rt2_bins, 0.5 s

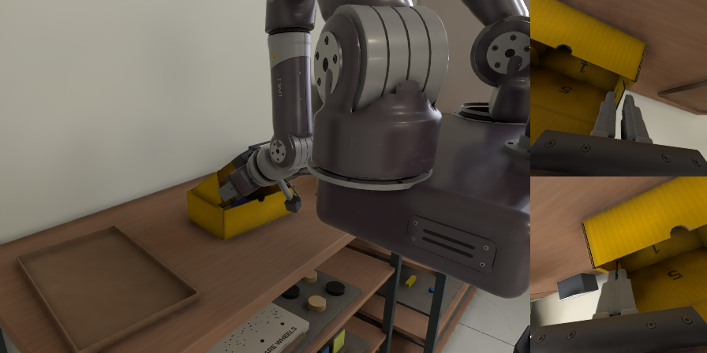R 472 -105 99, 82 -1 -57, 13 98 17, 2. L 453 76 116, 81 -1 -58, -11 98 -17, 14. Base. Camera -161 549 428, 69 -64 -34, -68 -73 0

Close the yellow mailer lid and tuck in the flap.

0 128 128 128 128 128 128 255 126 142 130 143 95 85 210 128 128 128
